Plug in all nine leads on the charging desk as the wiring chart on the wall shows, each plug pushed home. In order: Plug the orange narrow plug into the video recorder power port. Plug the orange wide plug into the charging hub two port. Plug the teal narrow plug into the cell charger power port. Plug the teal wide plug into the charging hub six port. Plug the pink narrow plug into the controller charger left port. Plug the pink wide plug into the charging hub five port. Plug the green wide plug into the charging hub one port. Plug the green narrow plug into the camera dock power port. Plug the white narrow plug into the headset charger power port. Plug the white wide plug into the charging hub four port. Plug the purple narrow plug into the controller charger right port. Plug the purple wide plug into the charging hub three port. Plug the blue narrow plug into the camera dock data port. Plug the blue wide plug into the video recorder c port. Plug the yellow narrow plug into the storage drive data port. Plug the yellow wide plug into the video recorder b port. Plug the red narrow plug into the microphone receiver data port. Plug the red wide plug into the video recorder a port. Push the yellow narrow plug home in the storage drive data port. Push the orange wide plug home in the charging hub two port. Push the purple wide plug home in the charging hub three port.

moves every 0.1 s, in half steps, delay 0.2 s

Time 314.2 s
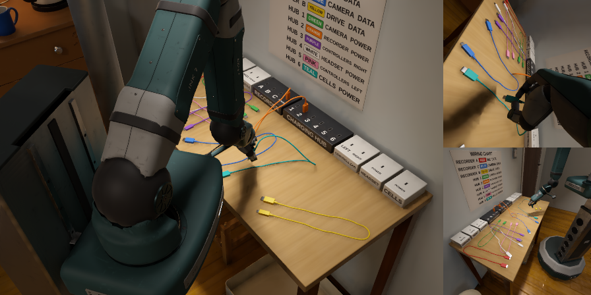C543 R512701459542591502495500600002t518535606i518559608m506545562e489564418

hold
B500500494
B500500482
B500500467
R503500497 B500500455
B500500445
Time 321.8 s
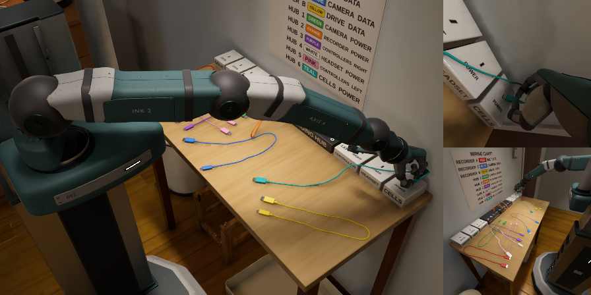C543 R611709433528591470583493555002t518535606i519559608m506545562e495623420

R494504507t502511494i502489494
R494504507500498502500t502513493i502488493
R492504508t503514492i503486492
R489506510
R489508510500498500500
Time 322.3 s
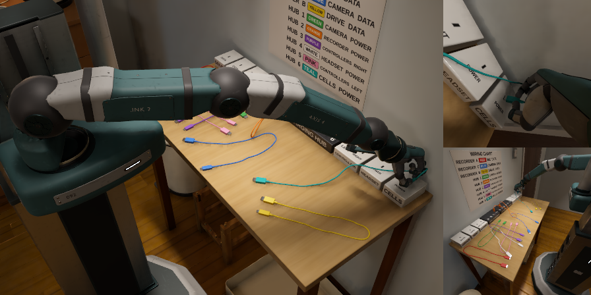C543 R610708435528591470583493556002t516536606i518559608m506545562e495621421

R491510510
R491512512500498502500
R491512510500498502500
R492510506
R495510503
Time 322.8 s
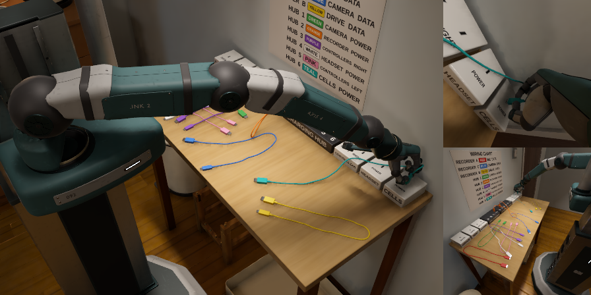C543 R608709437529591470582493557002t516536606i518559608m506545562e495619422

hold
hold
hold
hold
R496510499
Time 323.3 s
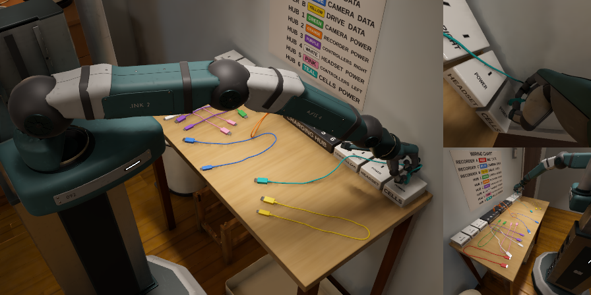C543 R608709438529591470582492557002t516536606i518559608m506545562e495618422

R497512497
R496516499
R496518499
R494520499
R494524499
R494524499
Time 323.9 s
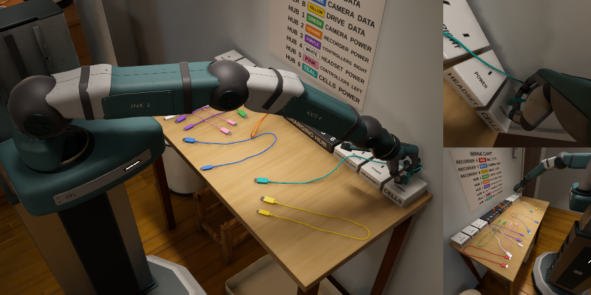C543 R608709437529591470582492557002t516536606i518560608m506545562e495619422

R496522499
R494522500
R494524499
R494522499
hold
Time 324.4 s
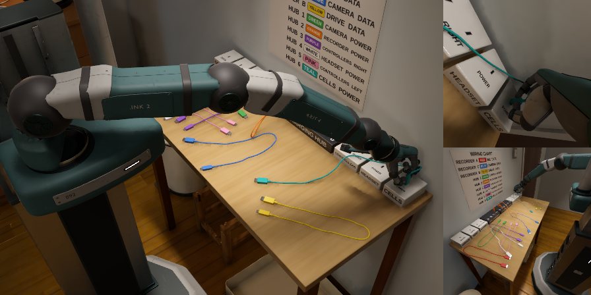C543 R608710437530591470582492557002t516536605i518560608m506545562e495620422

hold
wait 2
R498508500
R500502500
hold
R500502502
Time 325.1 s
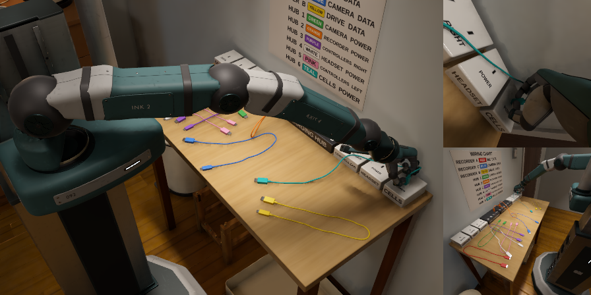C543 R608711437529591470582493557001t517536605i518560609m506545562e495620422

hold
hold
R497500503t502512494i502487492m500499502
R497498505t502503499i501495496m500499505
R494494509500498500500t501495499i500505498m500498510
R490488514t501492501i499508499m500500508
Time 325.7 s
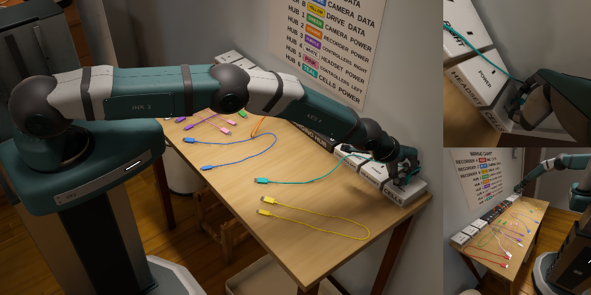C543 R608711437529591470582493557001t516536606i518560609m506545562e495620422

R490474514500498500500t500490502i499509500m500501506
R493460511500498500500i499505501m500500503
R494446507t500497500m500499503
R491436502
R466436481498500500500m500500501
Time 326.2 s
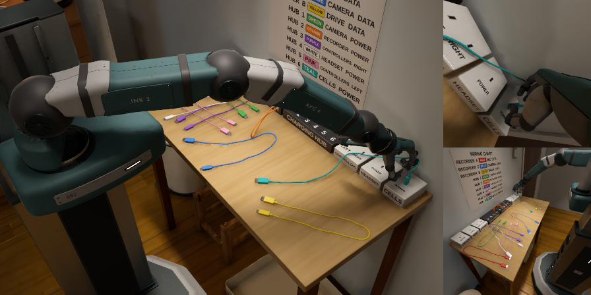C543 R606704441529591471581493559015t517526607i517568608m506544573e495609424

R436446459494500499500
R415470445494500499500
R407496445494500500500
R400514462494498500500
R395520482492494500500
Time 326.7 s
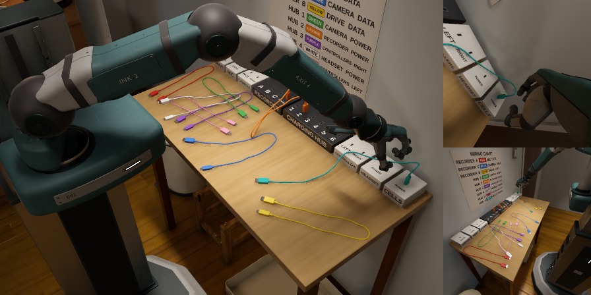C543 R592692432531589468580493559015t517526607i517568608m506543574e489584420

R392520504492490498500
R394522521494488499500
R396524529494486500500
R395522533494484500500
R395522533494484499500
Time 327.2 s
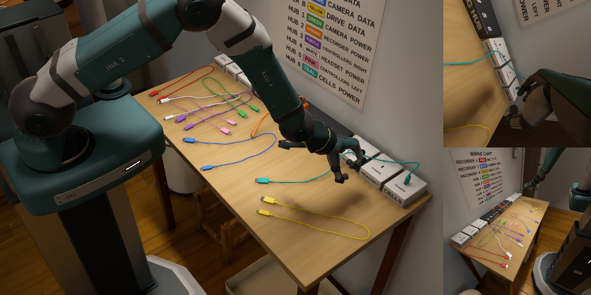C543 R564696432536587466575495566015t517526607i517568608m506543574e483573422

R394522535494482499500
R396522536494482499500
R397522534494480499500
R399526534495480497500
R405530532495480497500
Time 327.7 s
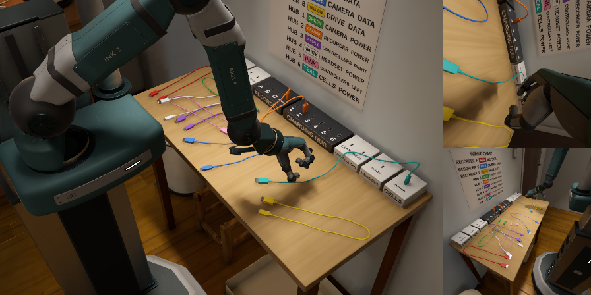C543 R536702441543584467563498577015t517526607i517568608m506543574e480570430

R436538523496484499500
R468542513496490499500
R488530505
hold
hold
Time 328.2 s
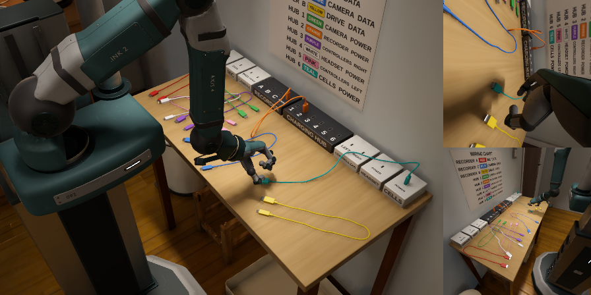C543 R519711446549582470552500585015t517526607i517568608m506543574e482578437

hold
R503518513499494498500
R506536524496490493500
R508540525496490493500
R506532518498492493500
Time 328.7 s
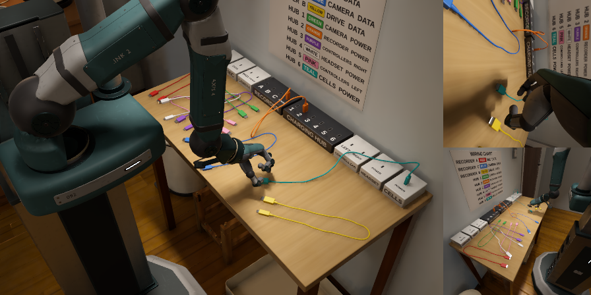C543 R519714448551581470550500587015t517526607i517568608m506543574e483582439

R501526511
R499520506
R500514502
R500508502
R498506500
